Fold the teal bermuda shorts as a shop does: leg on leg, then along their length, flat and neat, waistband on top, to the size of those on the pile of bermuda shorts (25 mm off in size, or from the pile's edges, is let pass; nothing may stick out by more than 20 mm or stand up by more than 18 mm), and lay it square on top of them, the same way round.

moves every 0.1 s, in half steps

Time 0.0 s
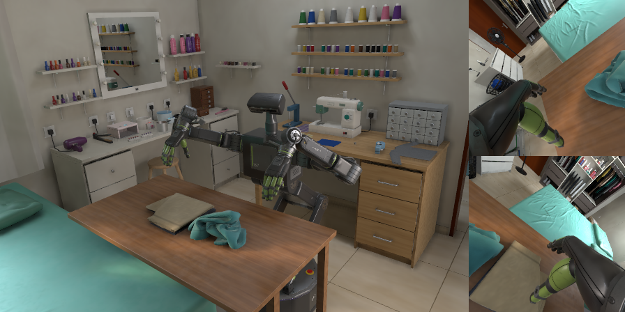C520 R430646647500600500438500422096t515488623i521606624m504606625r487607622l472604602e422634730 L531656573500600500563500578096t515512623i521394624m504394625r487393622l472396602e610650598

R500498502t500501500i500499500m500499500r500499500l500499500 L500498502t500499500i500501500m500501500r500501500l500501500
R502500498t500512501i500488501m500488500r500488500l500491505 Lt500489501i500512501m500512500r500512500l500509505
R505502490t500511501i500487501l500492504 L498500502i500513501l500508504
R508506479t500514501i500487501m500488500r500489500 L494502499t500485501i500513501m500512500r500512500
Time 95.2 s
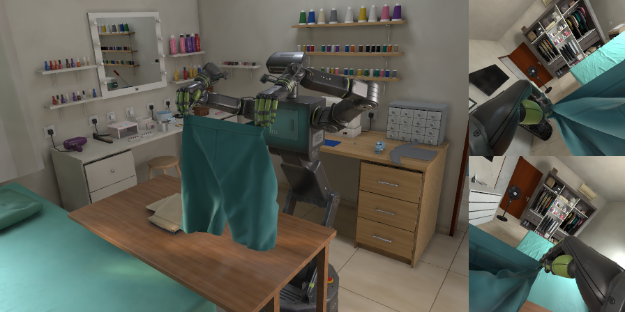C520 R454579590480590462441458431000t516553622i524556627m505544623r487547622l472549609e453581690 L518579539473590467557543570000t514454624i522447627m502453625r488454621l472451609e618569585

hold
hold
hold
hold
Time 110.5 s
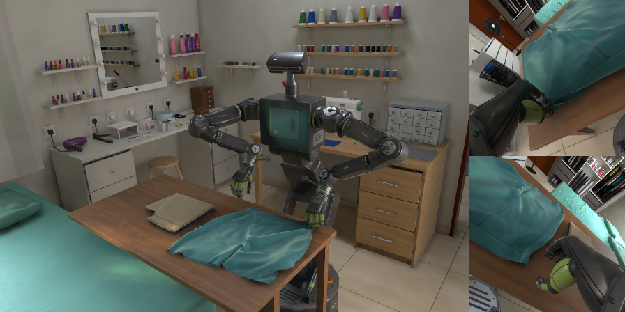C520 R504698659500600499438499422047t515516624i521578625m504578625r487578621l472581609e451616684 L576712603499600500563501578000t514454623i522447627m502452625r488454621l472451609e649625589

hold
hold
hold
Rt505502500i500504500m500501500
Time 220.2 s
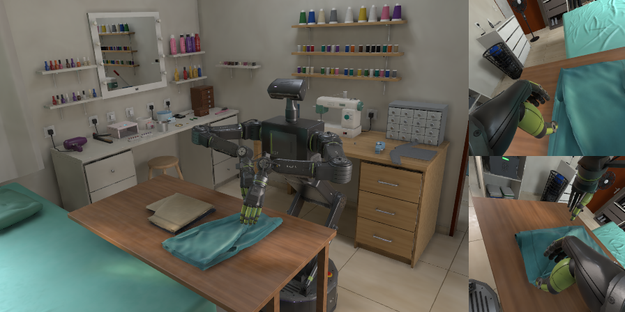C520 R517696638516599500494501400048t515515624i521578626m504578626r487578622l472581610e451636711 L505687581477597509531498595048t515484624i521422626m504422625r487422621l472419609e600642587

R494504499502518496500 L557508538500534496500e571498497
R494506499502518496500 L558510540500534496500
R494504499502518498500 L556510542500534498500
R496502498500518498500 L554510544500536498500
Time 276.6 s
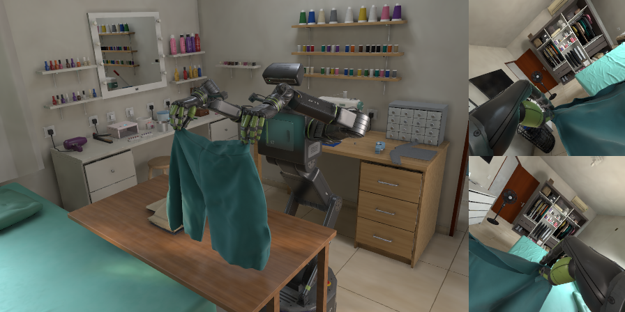C520 R447589577467585459447447434001t517536624i523552626m504554624r488544620l473549610e457583685 L505590530467585459553553567000t516463625i522450625m508450627r487453621l472451609e605592574

R500496504e488476503 Le507476495
Re490480501 L500496504498500500500e507478495
Re492482501 Le504482496
Re494486501 Le502484496
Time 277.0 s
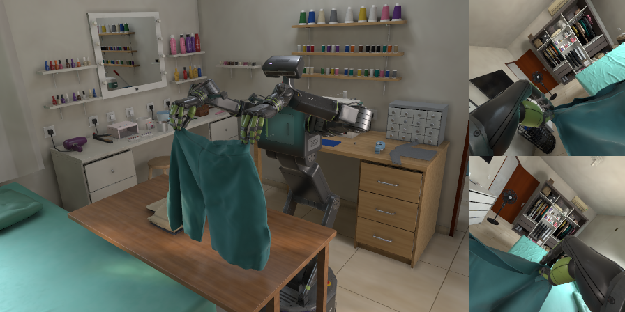C520 R447589577467585459447447434001t517536624i523552626m504554624r488544620l473549610e455578686 L505590530467585458553553566000t516463625i522450625m508450627r487453621l472451609e608587573

Re494488499 Le500488498
L502494504
R500494504e498494498 Le498494498
hold
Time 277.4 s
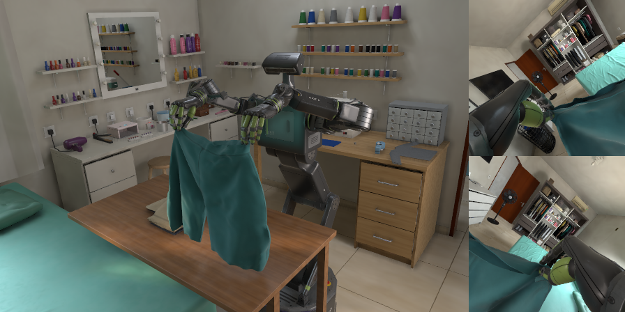C520 R447589577467585459447447434001t517536624i523552626m504554624r488544620l473549610e454576686 L505590530467585458553553566000t516463625i522450625m508450627r487453621l472451609e608586572

L500492504
hold
hold
R502496504
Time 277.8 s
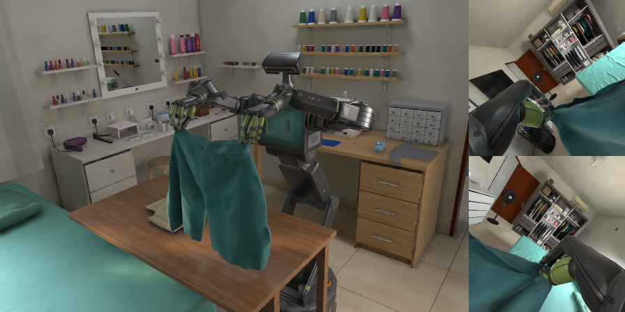C520 R447589577467585459447447434001t517536624i523552626m504554624r488544620l473549610e454576686 L505589530467585458553553566000t516463625i522450625m508450627r487453621l472451609e608585572

hold
L500496504
R498496500498498502500 L498496500
R493498493 L495496493498500502500
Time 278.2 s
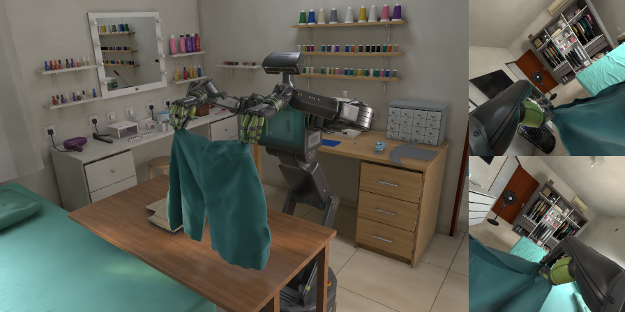C520 R447589576466584458448446434001t517536624i523552626m504554624r488544620l473549610e454576686 L505589529467585458553553566000t516463625i522450625m508450627r487453621l472451609e608585572

R487500487496498502500 L491496485496500504500
R486500479494498503500 L488496479496500504500
R483502472493498505500 L485496470493500505500
R479506468493496507500 L483496468491500505500
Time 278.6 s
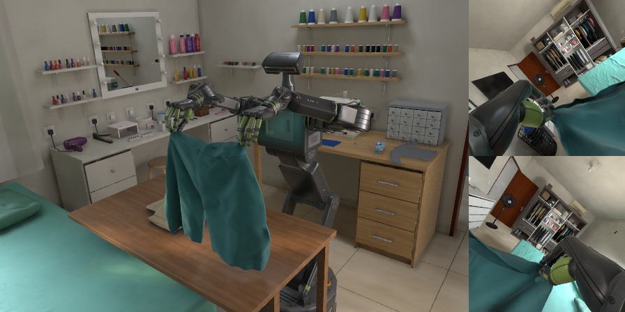C520 R443590570465582454450443435001t517536624i523552626m504554624r488544620l473549610e455578683 L502589523464582455551558564000t516463625i522450625m508450627r487453621l472451609e606586572

R477510466491496507500 L483498464491500507500
R477512468489496507500 L481498464491500507500
R477514470489496507500 L481496466491498507500
R479518472491496505500 L483498468491498507500e476506498
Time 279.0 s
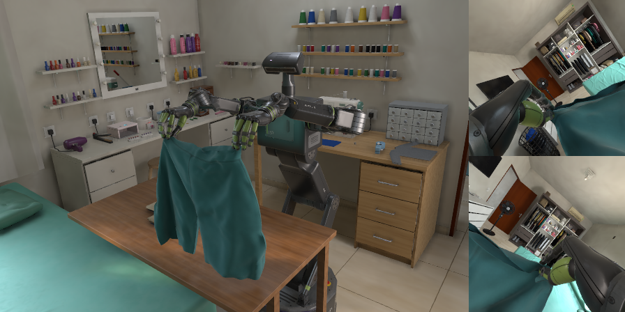C520 R438593561463577448455436437001t517536624i523552626m504554624r488544620l473549610e455583679 L498589514460577450548563561000t516463625i522450625m508450627r487453621l472451609e602589571

R479522474491496505500 L483504468493500507500e478508498
R478524476491496505500 L485514468493500505500e480510498
R480528476493498505500 L487522471493500505500e480518496
R482530480493498505500 L488524475493500505500
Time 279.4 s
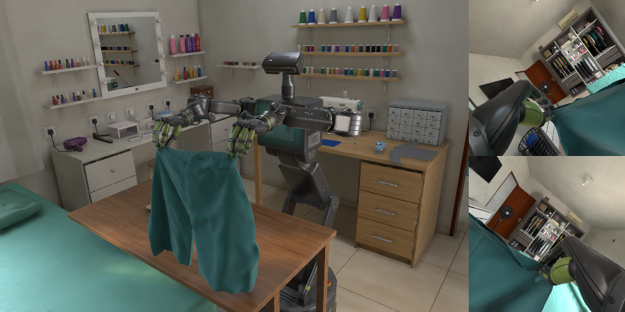C520 R434600555462573444459432440001t517536624i523552626m504554624r488544620l473549610e456588675 L494593507457573447546568558000t516463625i522450625m508450627r487453621l472451609e599591570

R487526487 L490524481494500503500
R489522491496498504500 L491518487496498504500
R492512497 L495512493
R496508502 L498506498498500502500
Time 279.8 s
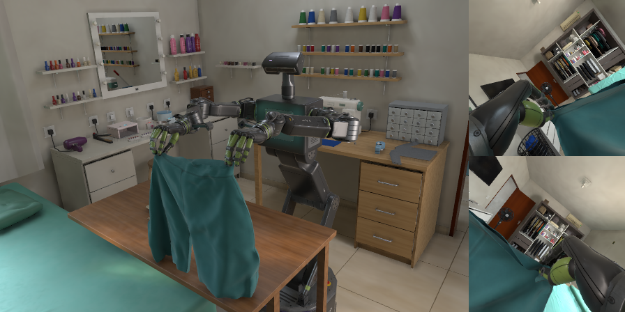C520 R432604552461571441461430441001t517536624i523552626m504554624r488544620l473549610e456593673 L492598503456571445544570556000t516463625i522450625m508450627r487453621l472451609e597595570

R498500504498500500500
hold
hold
hold
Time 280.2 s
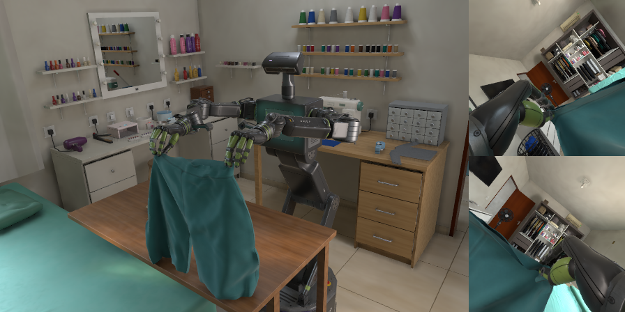C520 R432605552461571441461429441001t517536624i523552626m504554624r488544620l473549610e456593673 L493598503456571445544570556000t516463625i522450625m508450627r487453621l472451609e597595569

hold
hold
hold
hold
